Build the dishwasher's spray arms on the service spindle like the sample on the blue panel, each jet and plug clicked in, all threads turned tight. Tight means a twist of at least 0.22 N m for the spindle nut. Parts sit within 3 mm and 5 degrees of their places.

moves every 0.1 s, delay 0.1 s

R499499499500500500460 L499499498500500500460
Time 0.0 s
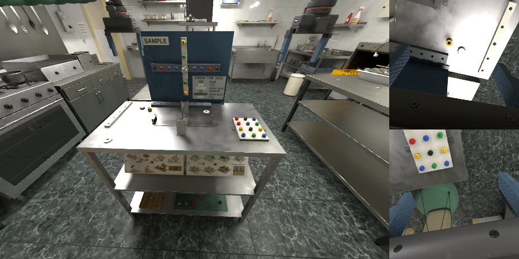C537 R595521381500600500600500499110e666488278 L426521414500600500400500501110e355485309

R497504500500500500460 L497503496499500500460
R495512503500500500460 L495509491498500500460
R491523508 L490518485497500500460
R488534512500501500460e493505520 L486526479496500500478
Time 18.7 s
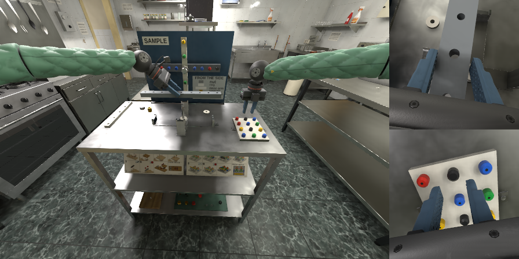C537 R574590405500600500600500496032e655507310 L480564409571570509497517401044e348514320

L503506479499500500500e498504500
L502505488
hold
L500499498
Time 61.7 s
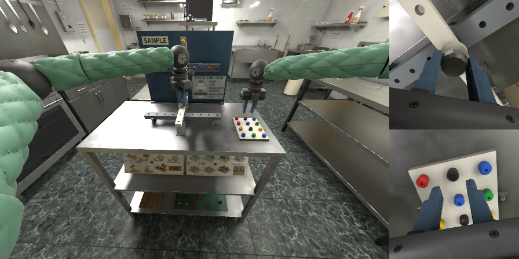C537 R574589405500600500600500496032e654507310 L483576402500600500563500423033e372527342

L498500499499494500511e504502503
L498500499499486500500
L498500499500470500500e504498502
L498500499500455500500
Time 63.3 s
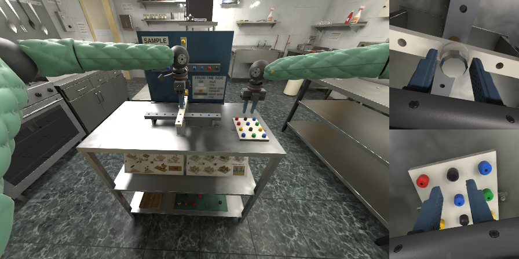C537 R574590404500600500600500496032e654507310 L483576402501600500492500600044e373513339

L499498499500448500500e508490501
L499499498500447500500
L499498499500448500500e509490501
L499499499500446500500
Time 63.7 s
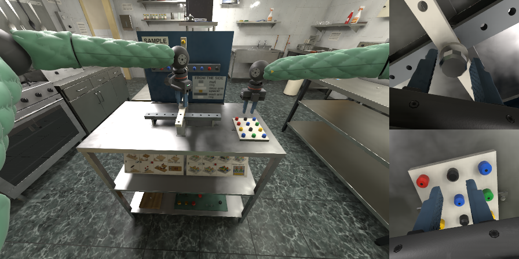C537 R574590404500600500600500496032e654507310 L483576402500600500423500564044e374507337

L499498499500447500500e510489500
L499499499500448500500
L499498499500447500500e511488500
L499498499500447500500
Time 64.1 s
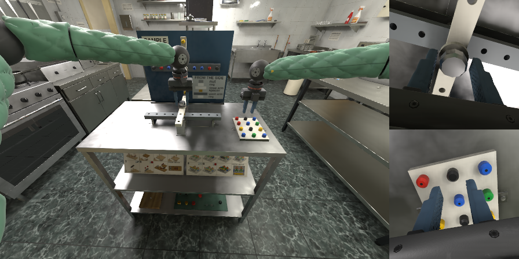C537 R574589404500600500600500496032e654507310 L483576402500600500401500488044e377500335

L499498499500448500500e512487500
L499499498500448500500
L499498499500447500500e513487500
L499498499500447500500
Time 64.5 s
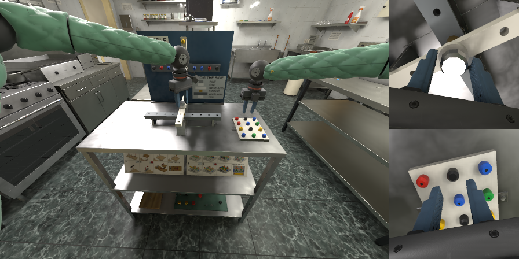C537 R574590405500600500600500496032e654507310 L483576402500600499439499421044e380493333

L499498499500447500500e516485499
L499499498500451500500
L499498499500469500500
L499498499501489500500
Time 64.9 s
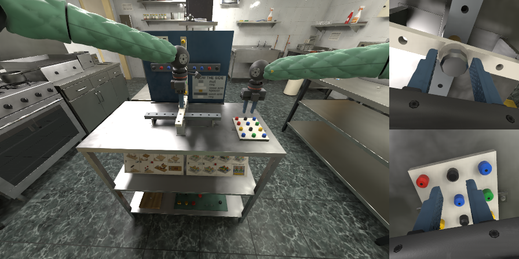C537 R574590405500600500600500496032e654507310 L483576402500600499508499400044e384484330

hold
hold
L499499499500506500460
L499499499500515500460e503510508
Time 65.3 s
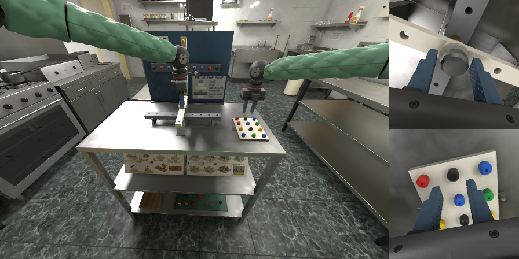C537 R574590405500600500600500496032e654507310 L483576402500600500511500401044e384483330

L499499499500530500460
L499498499500545500460e495522512
L499499499500551499490
L499499499500552499490e495525512
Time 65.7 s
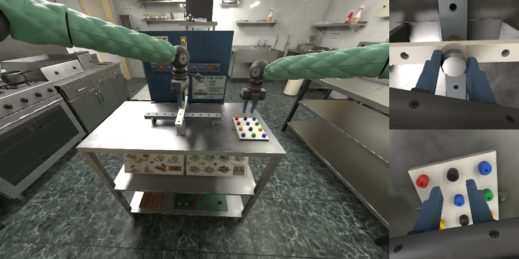C537 R574590405500600500600500496032e654507310 L483576402499600500460500408032e382488331

L499499498500552500490
L499499498500552500500e497523511
L499499498500553500500
L499499498500552500500e499521510
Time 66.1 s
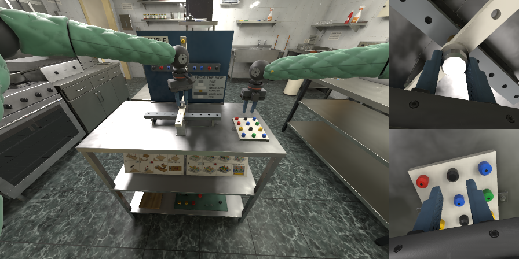C537 R574590404500600500600500496032e654507309 L483576402500600500407500464032e378496334

L499499498500552500500
L499499498500553500500e499520509
L498499498500552500500
L498499498500552500500e500519509
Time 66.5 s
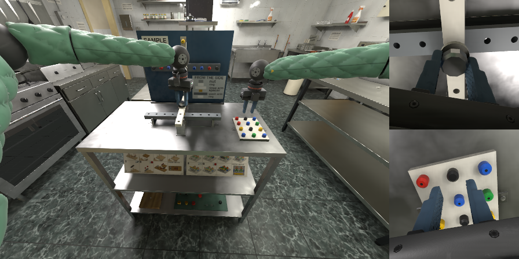C537 R574590404500600500600500496032e654507309 L483576402500600500409500541032e375503336

L498499498500552500500
L498499498500552500500e501518508
L498499498500553500500
L497499498500553500500e502517507
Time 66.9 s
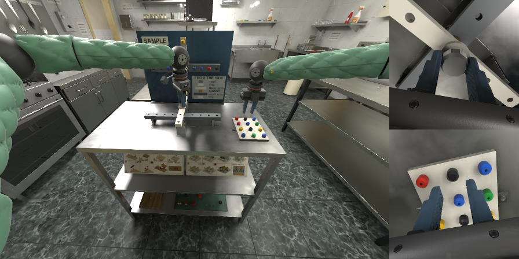C537 R574590404500600500600500496032e654507310 L483576402500600500465500594032e373510338

L497499499500553500500
L497499499500552500500e503516507
L497499499500553500500
L497499499500552500500e503515507
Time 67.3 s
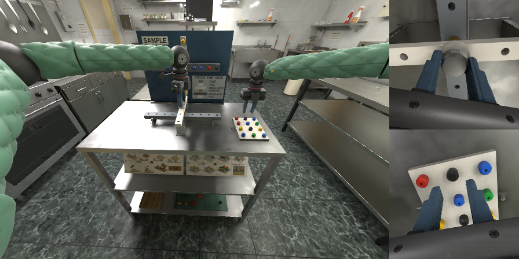C537 R574589404500600500600500496032e654507310 L483576402500600500542500591032e372515339

L497499499500553500500
L497499500500552500500e504512506
L497499500500552500500
L498499500500552500500e504514506
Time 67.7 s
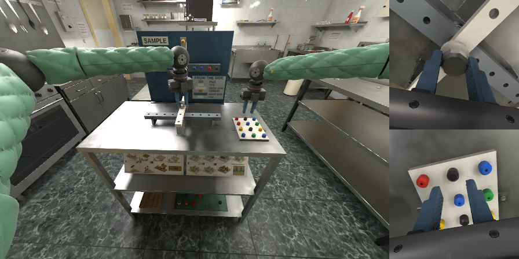C537 R574590404500600500600500496032e654507310 L483576401500600500594500533032e372520340

L498499500500552500500
L498499500500553500500e504513506
L498499500500552500500
L498499500500548500500e504511505
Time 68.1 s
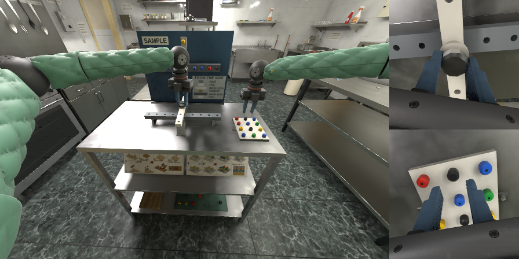C537 R574590405500600500600500496032e654507310 L483576401500600499590500456032e372525341

L499499500500530500500
L499499500500510500500
hold
hold
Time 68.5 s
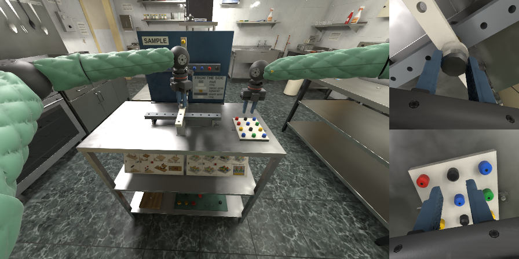C537 R574590405500600500600500496032e654507310 L483576402500600499568500426032e372527342

L499499499500500500500
hold
hold
hold
L499499499500500500500
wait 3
L499499499500499500511
L499499499500493500500
L499499500500485500500
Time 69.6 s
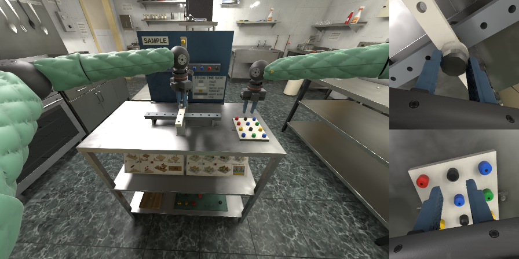C537 R574590405500600500600500496032e654507310 L483576401500600499569500427043e372527342

L499498499500470500500e504499502
L499498499500455500500
L499498499500449500500e506494502
L499499499500447500500
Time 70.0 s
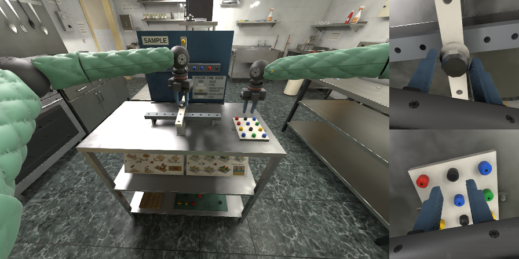C537 R574590404500600500600500496032e654507310 L483576402500600499596500471043e372525341

L499498498500448500500e505493501
L499499499500448500500
L500498499500447500500e505493501
L499499499500448500500
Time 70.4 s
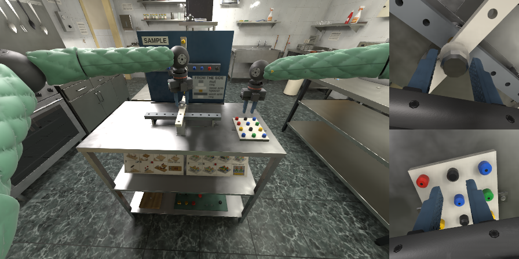C537 R574590404500600500600500496032e654507310 L483576402500600499588500548043e372521340

L499498499500447500500e506493501
L499499499500448500500
L499498499500448501500e506492501
L499498499500448500500
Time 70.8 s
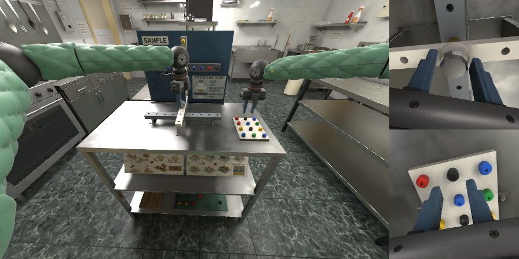C537 R574589404500600500600500496032e654507310 L483576402500600500528500596043e372516339

L499498499500447500500e507491501
L498499498500447500500
L499498499500447500500e508490501
L499499499500447500500
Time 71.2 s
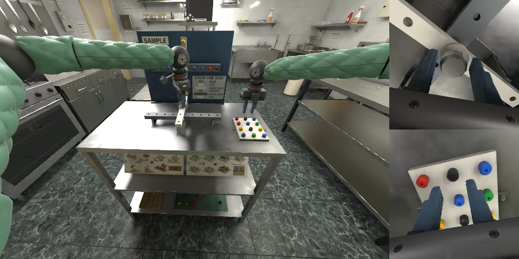C537 R574590404500600500600500496032e654507310 L483576402500600500450500587043e373511338

L500498499500449500500e509490501
L499499499500448500500
L499498499500447500500e508490500
L499498498500447500500
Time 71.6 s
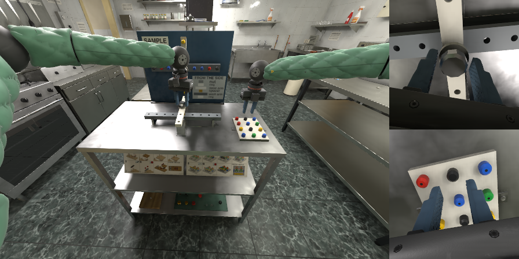C537 R574590404500600500600500496032e654507310 L483576402500600500403500526043e375505336

L499498499500447500500e511488500
L499499499500448500500
L499498499500448500500e511488500
L499499499500448500500
